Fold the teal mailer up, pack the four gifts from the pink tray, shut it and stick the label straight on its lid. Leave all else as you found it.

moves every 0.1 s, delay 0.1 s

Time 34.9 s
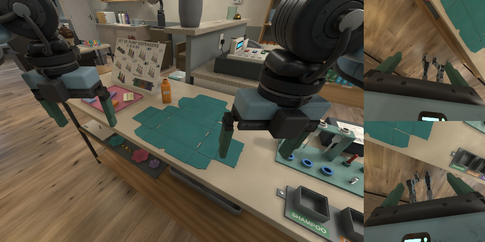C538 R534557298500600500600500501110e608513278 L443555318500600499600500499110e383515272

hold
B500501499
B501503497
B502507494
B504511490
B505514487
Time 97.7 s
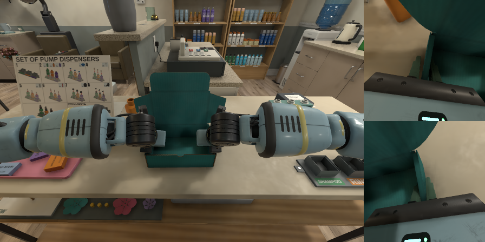C537 R524603348498582557600500502009e596543292 L470603348491581557599511500020e402546292

L500518501503500492500
L497518501504500498494
L496517501504500500495
hold
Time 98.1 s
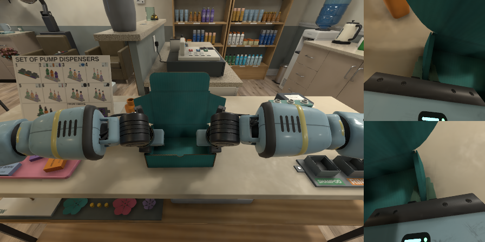C537 R523603348498582557600500502009e596543292 L471603348500582557600500501010e399548290

hold
L497516501504501500497
L497511501504501500497e497503498
L497505501504501500497
L497504501504501500497
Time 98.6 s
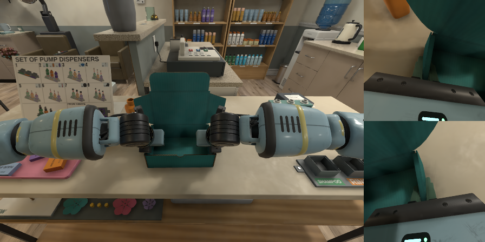C538 R523603347498582557600500502009e596543292 L471603347500582557600500501009e399547290

hold
L497505502503501500497
L498505502503501500497
L498505502503501499497
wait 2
R502503503503500499517 L497501502503501500517
R501497501502500499500 L497495500502501500500
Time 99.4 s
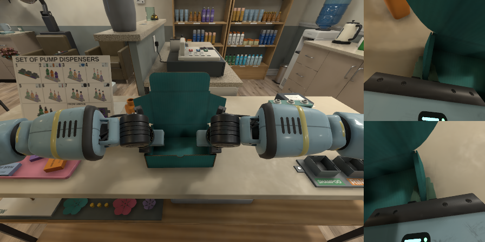C538 R523603347498581558600500502009e596543292 L471603347499582558600500501009e399547290

R500481490497500500500e503486498 L498480489497500499500
R500462478492499501504e507475495 L499463477492500498504
R507453472489500501500e511470492 L493456471489500499500
R516456474487500500510 L483460474488500500510
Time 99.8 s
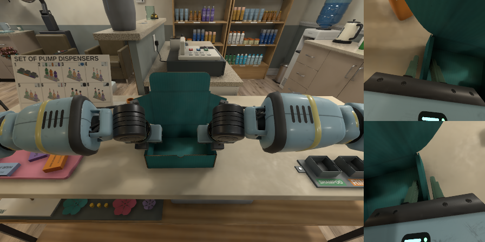C538 R524594342499585553600500502030e598537290 L470594342500585553600500501030e397542288

R527461481487500500500 L470467482487500500500
R533467487488500500500 L463475489487500499500e474486482
R522480493492500500500 L474486494492500499500
R507493498 L491495498497500500500
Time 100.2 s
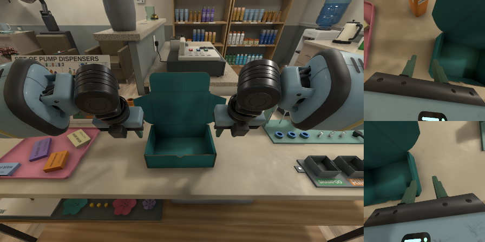C538 R535577334500593537600500502040e606528284 L458579334500593536600500501040e387534282

R501500500499500500500
hold
R500500500
hold
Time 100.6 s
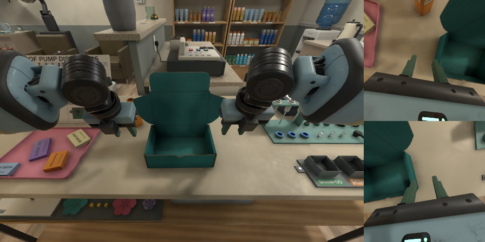C538 R537575333499594534600500502040e608527283 L456578333500594534600500501040e386533281

R501500501 L491503503499496500500
R504499502 L475508509498489499500
R506498502 L464511512497484498500
R507497502500499500500 L461511513497483498500
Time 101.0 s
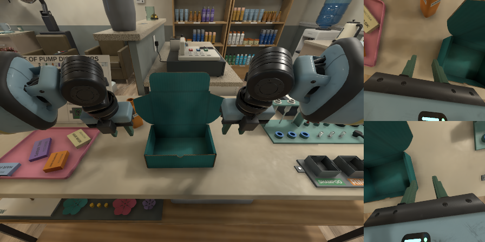C538 R537575334499594534600500502040e608527283 L451579335498595532600499509040e384534280

R507497502501495501500 L461511513497484499505e488503490
R507497502502488502500 L461511513497484499500
R506497502502483502500 L462510513497483499509
R506498502502482502500 L461511513497483499500
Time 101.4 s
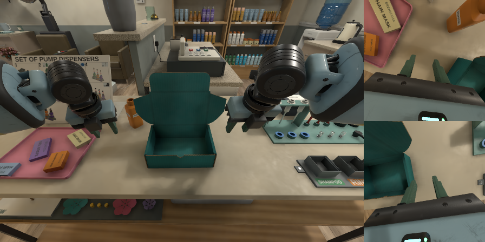C538 R540573335495593535599501511040e612528280 L434584341493596527594498533045e379537276

R506498502502482503497 L461511513497484498509
R507497502502481503500e514503488 L460511513497483498500
R507496502503481503500 L461511513497483499509
R506497502503481503500 L462511513497484499500e500501500
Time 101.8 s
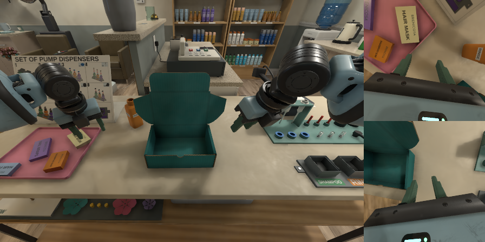C538 R543572336482592535592504538037e618531276 L417589346489598519582498557063e377540274

R506498503502482503500 L462511513497485499500
R507497503502482502500 L461511513498485499500
R506497502503481502500 L470509509498489499500
R506497502503481503500 L486503504
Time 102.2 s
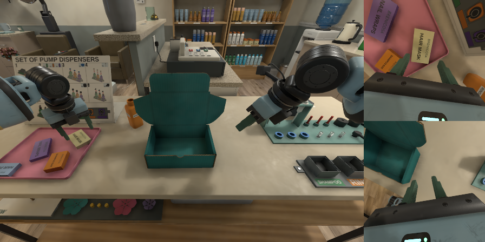C538 R546571337469590531578505562037e623534272 L400594352487598512567500575072e377542274

R507497502502481503500 L498500501500500500503
R507497502502482502500 L501500500501500501500
R506497502503482502497
R506497502503481503497 L500500500500500500500
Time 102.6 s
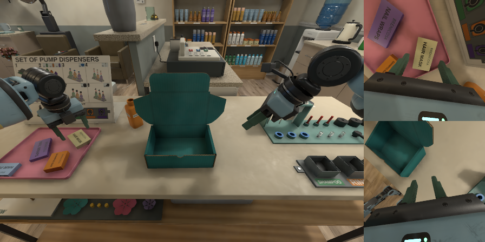C538 R549570338458587524557505582037e625537270 L397595353487599511563500577075e377542274

R507497502502481503500
R506497502502481502500
R506497502503481502500e496501505
R506497502503482503500e496501505
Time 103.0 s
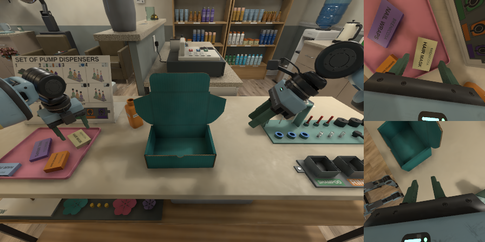C538 R552568339449585513531504595034e625539271 L397595353487599511563500577075e377542274

R507496502503482503500e495502506
R507497502503481502500e493503508
R504498501502485502500e494501506
R502499501
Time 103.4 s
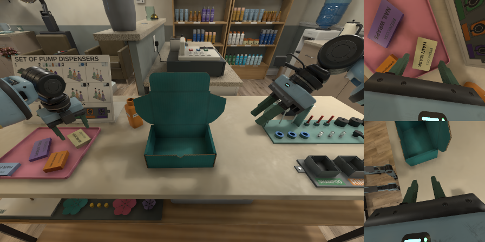C538 R555566339443582502503500600034e622540273 L397594353487599511563500577075e377542274

hold
R500501500
hold
L498505501
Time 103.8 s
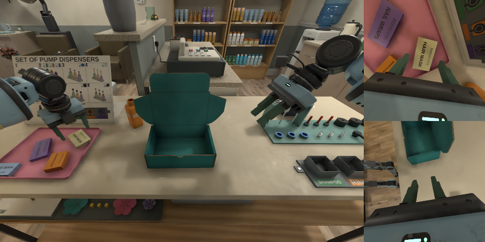C538 R555567340442582499498500600034e622540274 L397595353487599511563500577075e377542274

L495515502
L495522502
L497521501
L499514500
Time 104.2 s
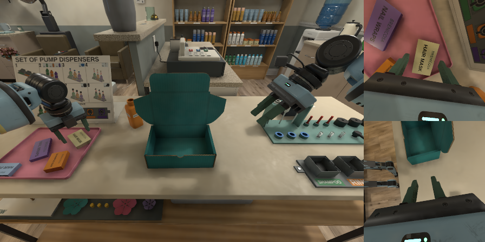C538 R555567340443582499498500600034e622540274 L395602354487599511564500577075e377545274

L500507500
hold
L500500500
L500500500500500500496
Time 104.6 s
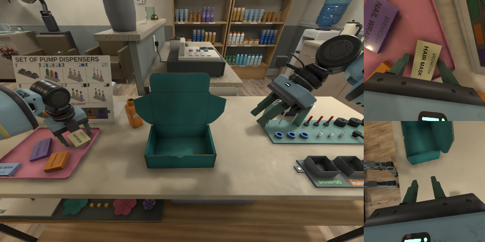C538 R555567340443582499498500600034e622540274 L395604354487599511563500577075e377546275

hold
L500500500500500500496
hold
L500500499500500500496
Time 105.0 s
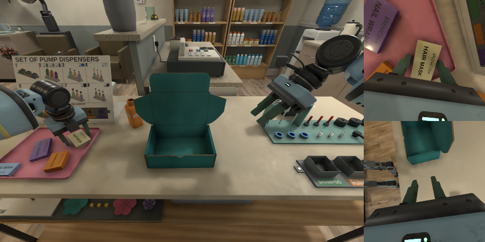C538 R555567340443582499498500600034e622540274 L395604354487599511564500577067e377546274

hold
L500500500500500500496
hold
L500500500500500500496
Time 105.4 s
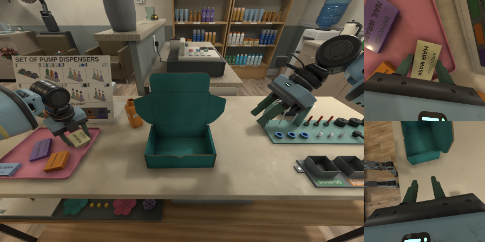C538 R555567340443582499498500600034e622540274 L395604354487599511563500577059e377546274

hold
L500500500500500500496
hold
L500500500500500500496
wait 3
L508480497500504500500e499489500
